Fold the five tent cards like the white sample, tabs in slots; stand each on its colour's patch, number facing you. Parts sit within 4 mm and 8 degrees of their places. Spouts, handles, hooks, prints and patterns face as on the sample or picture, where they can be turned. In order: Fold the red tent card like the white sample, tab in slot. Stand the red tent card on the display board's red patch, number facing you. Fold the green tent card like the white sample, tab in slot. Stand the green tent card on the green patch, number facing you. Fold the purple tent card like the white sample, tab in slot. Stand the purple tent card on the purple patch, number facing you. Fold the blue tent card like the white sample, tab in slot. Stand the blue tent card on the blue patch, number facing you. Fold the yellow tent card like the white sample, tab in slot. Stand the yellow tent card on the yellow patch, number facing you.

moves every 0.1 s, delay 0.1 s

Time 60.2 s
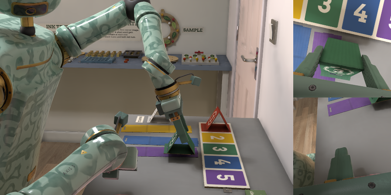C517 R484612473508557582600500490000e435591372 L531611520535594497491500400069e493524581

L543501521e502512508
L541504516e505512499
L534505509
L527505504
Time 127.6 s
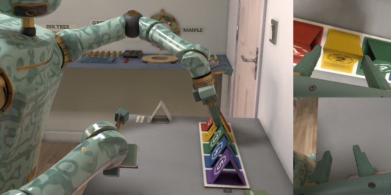C517 R484609471508557582600500490055e435590371 L557611553536593496491500400075e489539602

R498480494 L458477497501500504500e483481514
R499482495 L452484493501500505500e484486511
R500484496 L448492489501500507525e488489508
R500488497 L446497486501500509500e492492505
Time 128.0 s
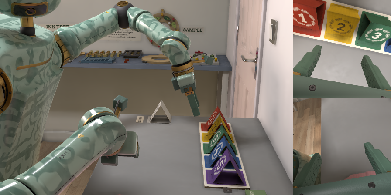C517 R484600469508557582600500490080e435586370 L538603551531595497490500400078e481532608

R499492498 L444499484501500510500e496492500
L443501483501500510500e498493499
L445502483501500510500e500494498
L450501485501500509500
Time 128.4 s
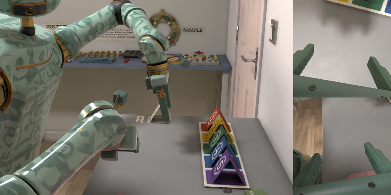C517 R484598468508557582600500490080e435584369 L514603544518598499490500400100e479529609

L457500487500500508500
L468501490500500506500
L480500494500500504500
L490500497
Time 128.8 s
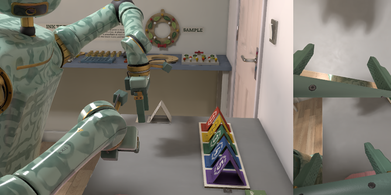C517 R484598468508557582600500490080e435584369 L497603539508600500491500400100e480527607

L496500499
hold
hold
L500499500
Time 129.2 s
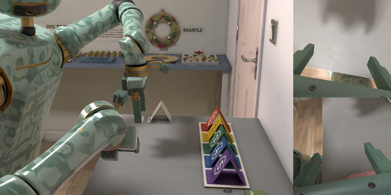C517 R484598468508557582600500490080e435584369 L496603539507600499491500400100e480527607

hold
hold
hold
hold
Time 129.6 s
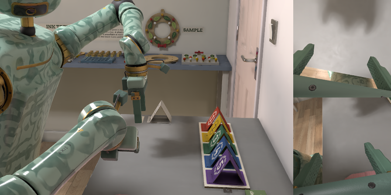C517 R484598468508557582600500490080e435584369 L496603539507600499491500400100e480527607

hold
hold
hold
hold
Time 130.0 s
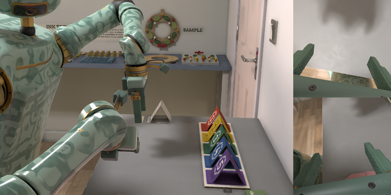C517 R484598468508557582600500490080e435584369 L496603539507600499491500400100e480527607

done
